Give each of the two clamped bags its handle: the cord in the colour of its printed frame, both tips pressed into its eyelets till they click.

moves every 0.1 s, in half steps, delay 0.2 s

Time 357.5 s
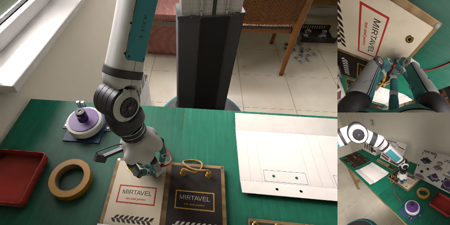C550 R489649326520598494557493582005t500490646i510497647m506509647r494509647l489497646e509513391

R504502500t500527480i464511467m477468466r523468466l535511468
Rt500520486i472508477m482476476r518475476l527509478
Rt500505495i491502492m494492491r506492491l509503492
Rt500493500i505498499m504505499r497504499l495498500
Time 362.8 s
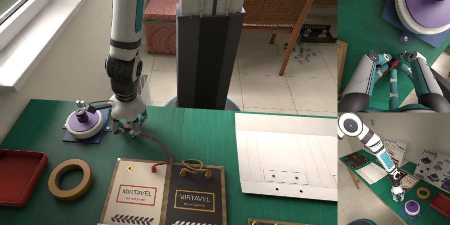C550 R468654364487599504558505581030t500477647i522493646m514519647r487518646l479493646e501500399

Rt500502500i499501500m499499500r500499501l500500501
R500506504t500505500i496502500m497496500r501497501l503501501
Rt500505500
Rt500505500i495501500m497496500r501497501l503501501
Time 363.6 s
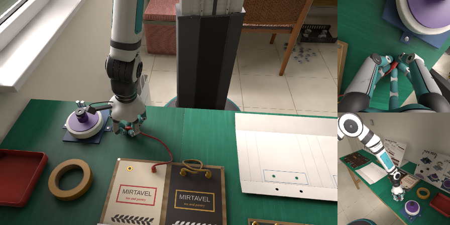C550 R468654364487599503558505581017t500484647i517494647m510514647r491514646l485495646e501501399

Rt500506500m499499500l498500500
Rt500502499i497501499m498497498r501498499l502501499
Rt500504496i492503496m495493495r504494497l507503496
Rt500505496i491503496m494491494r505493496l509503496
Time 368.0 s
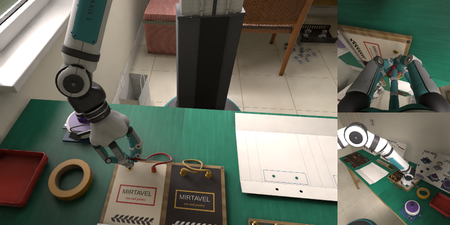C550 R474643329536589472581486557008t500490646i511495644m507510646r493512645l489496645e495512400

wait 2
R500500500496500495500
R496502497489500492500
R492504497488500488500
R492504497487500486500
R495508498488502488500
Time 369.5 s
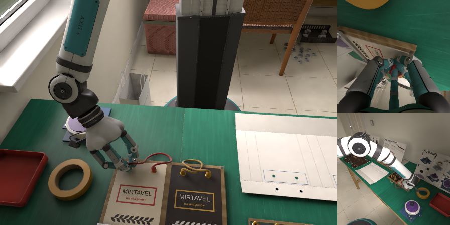C550 R472648328546580461579483559008t500490646i511495644m507510646r493512645l489496645e490523403

R504508500t500524482i472510476m479471470r518472474l531511473
Rt500525481i470511474m479470468r519471472l532511471
Rm479470469l532511472
hold
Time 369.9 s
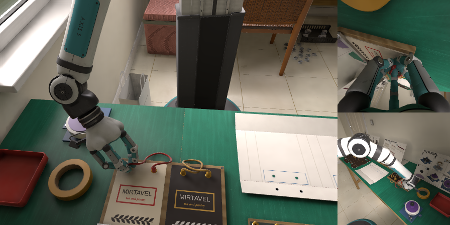C550 R472649327546580461579483559008t500491645i511495644m507511646r493512645l489496645e490523403

R505504502
R505502502t500524482i471510475r519472473
R505500502t500517487i478508483m484477479r514478481l524508481
Rt500503497i493503496m495492493r504491495l508503495
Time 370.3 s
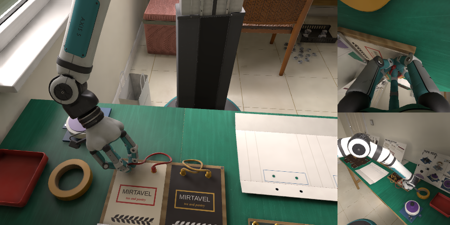C550 R472648328546580461579483559008t500491645i511495644m507510646r493512645l489496645e490523403

Rt500492501i505500502m503503500r497501501l495499501
Rt500491502i507499503m504505501r496503502l493499502
Rt500491502i507500503m504505501r496503502l493499502
R505502502503500501500t500496501i507500503r496503501
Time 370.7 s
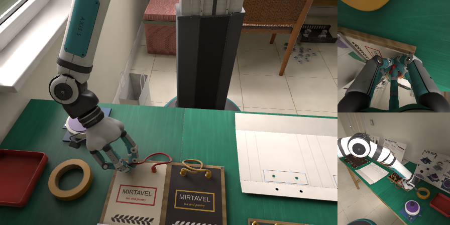C550 R472648328546580461579483559012t500487645i513494644m508512646r492513645l486495645e490523403

R505498502511500513500i507500503m501501500r499501500l499500500
R507496501520500524500t500501500i508500503
R509492500525500528500
R507492501526500530500i506500503l501500500
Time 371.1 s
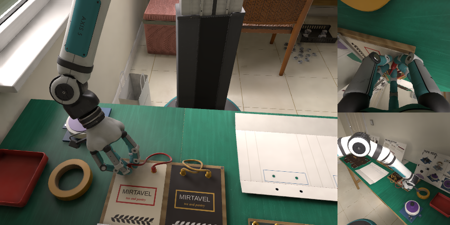C550 R473648328541585466580485558023t500480647i516495646m511516647r488516647l481494647e493519401

R504492500524500531500
R504492498522500527500i499500500
R504494498514500515500i496500498
R500496500505500506500
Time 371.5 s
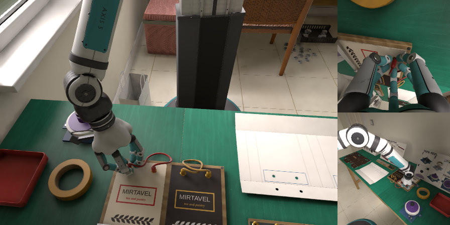C550 R473648328521596482583492555022t500481647i522494649m511515647r489515647l482494647e501513396

hold
Rt500503500i497500500m499499500r501499500l502501500
Rt500506500i495501500m497496500r503496500l505502500
Ri495501500
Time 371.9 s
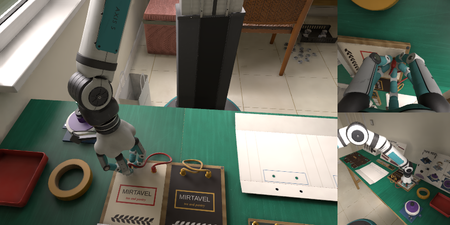C550 R473647328516598487583494555022t500481647i518494647m511515647r489515647l482494647e502512395

Rt500506500i494502500m497496500r503496500l505502500
Rt500506500i494502500m497496500r503496500l506502500
Ri494502500m497496500r503496500l506501500
Rt500503499i497501499m499498499r501498499l503500499
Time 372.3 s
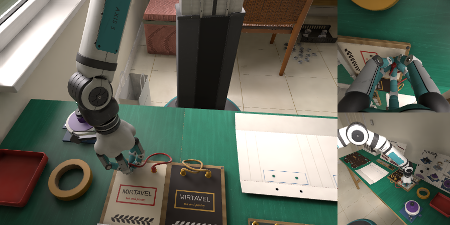C550 R473647328516598487583494555012t500488648i513496647m509512647r491512647l487496647e502512395

Rt500515491i482506488m489485489r511485489l518505488
Rt500525483i469510475m481474476r519473476l532510475
Rt500531477i461512465m477468466r524467466l539512465
hold
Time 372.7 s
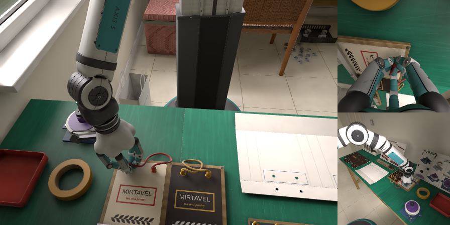C550 R473647328516598487583494555008t500490647i511497647m507510647r493511647l489497647e502512395

R504502503r522468467
R505508502i463512466m477469467
R505514502
R505518502
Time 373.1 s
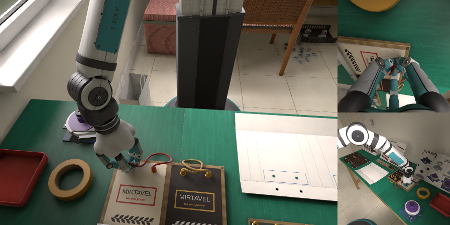C550 R473648328516598487583494555006t500491647i510497647m507510647r494510647l490498647e501513395

R505518502
R505518502
hold
hold
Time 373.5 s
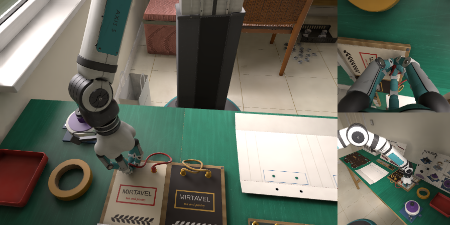C550 R472649328515598487583494555006t500491647i510497647m507510647r494510647l490498647e501514395

R505504502
R505498502
R505496502
R505494502
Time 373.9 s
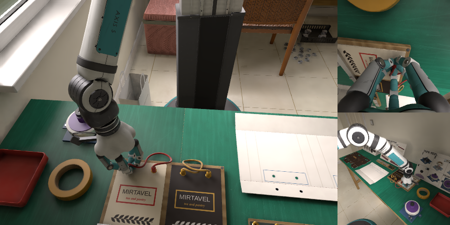C550 R473649328516598487583494555006t500491647i510497647m507510647r494510647l490498647e501514395

hold
hold
R505504502
R505512502
R507514501
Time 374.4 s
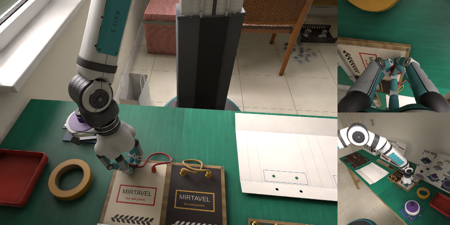C550 R473649328515598487583494555006t500491647i510497647m507510647r494510647l490498647e501514395

hold
R505508502
R505502502t500529478i463512467m478469468r522468468l537511467
Rt500521485i472509477m483476478r517475478l528508477
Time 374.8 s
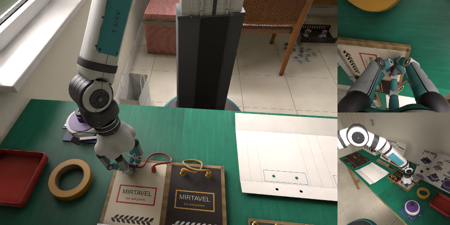C550 R473649328515598486583494555006t500491647i510497647m507510647r494510647l490498647e501514395

Rt500504494i491503492m494491492r506491492l509502492
Rt500492499i506498499m502504499r497503499l494497499
Rt500491500i508498500m504506500r495505500l492497500
Rt500491501i508498501m504507501r495506501l492498501
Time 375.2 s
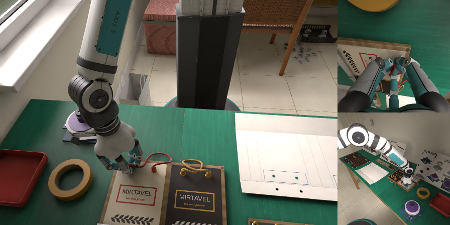C550 R473649328516598487583494555008t500489646i511496646m508510646r493510646l489496646e501514395

Rt500495501i507498501
Rm501501501r499501501l498500501
R502494504t500497500i508498501m501501500r499502500l498499500
R502474504t500493500i511497502m503504500r497504500l495498500
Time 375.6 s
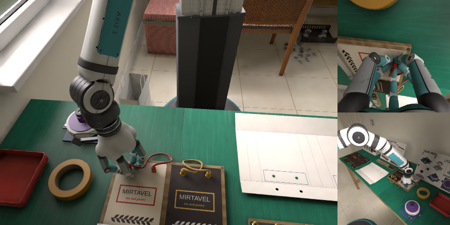C550 R473650327516598487583494555023t500481646i517494645m512516646r489516646l482494647e502514395

R502450504497502499500t500491500i511497501m505507500r495507500l492497500
R502440508491510491500t500490500i508497500m506509500r494509500l490497500
R503444512485520483500t500490500i507497500m507509500r493509500l489497500
R504458513481528474500t500490500i508497500m507510500r493510500l489496500
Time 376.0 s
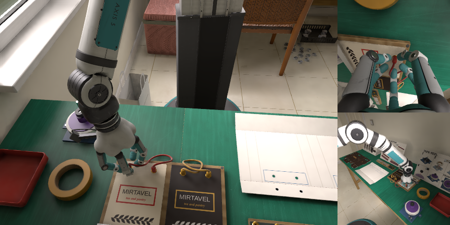C550 R473642328517597485584494554035t500473646i528491647m515520646r486520646l476492647e501506397

R503468512479534470500t500489500i510497500m507510500r493510500l488496500
R503474512477538471500t500491500i509497500m506508500r494508500l490497500
R505476511476540474500l494498500
R505478511477540476500t500498500i503499500
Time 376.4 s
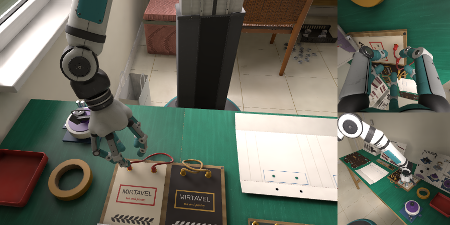C550 R474634330529589465592483535061t500460646i537488647m522531646r478531646l464488647e496499404

R506478513478542477500
R506478513478546482500
R507478514480548487500
R509476514484548490500
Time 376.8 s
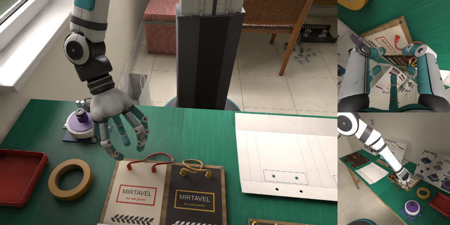C550 R475629331528576441595470508070t500457646i541487647m525535646r475535646l459487647e494494408

R511476514488548493500
R511476514491546500500
R511476514494544505500
R512476516497542508500
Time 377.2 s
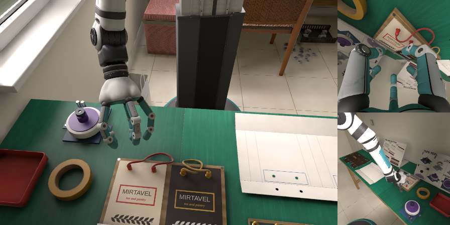C550 R477624334508567427590464477070t500457646i541487647m525535646r475535646l459487647e498486409

R513474518502542513500
R514472520504540513500
R514474520506534513500
R514476520505526511500
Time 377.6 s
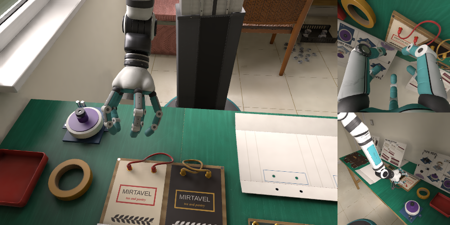C550 R478618337480566428581470450070t500457646i541487647m525535646r475535646l459487647e509478407

R509484514503516505500
R503494505501506502500
hold
hold
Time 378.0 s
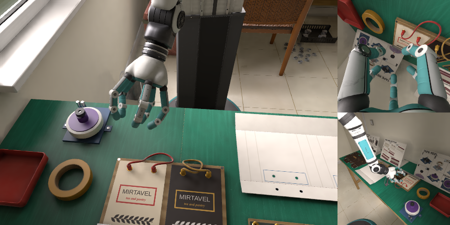C550 R480615341465567435573476436070t500457646i541487647m525535646r475535646l459487647e515475406

R500498500
hold
hold
hold
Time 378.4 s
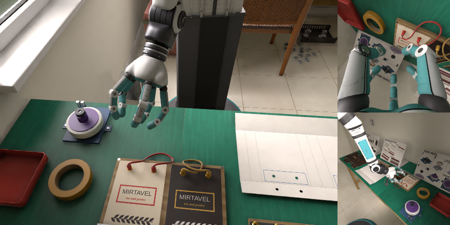C550 R480615341465567435573477436070t500457646i541487647m525535646r475535646l459487647e516475406

hold
hold
hold
hold
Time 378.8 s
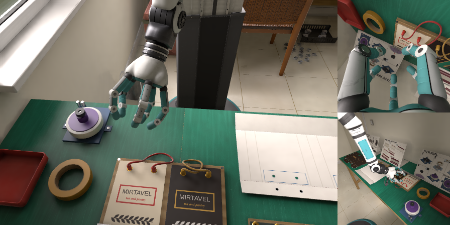C550 R480615341465567435573477436070t500457646i541487647m525535646r475535646l459487647e516475406

hold
hold
hold
hold
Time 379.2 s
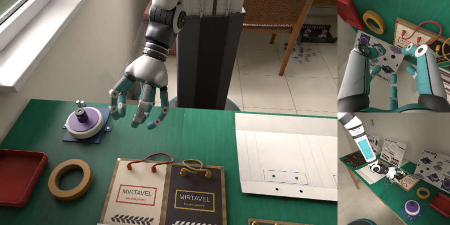C550 R480615341465567435573477436070t500457646i541487647m525535646r475535646l459487647e516475406

done
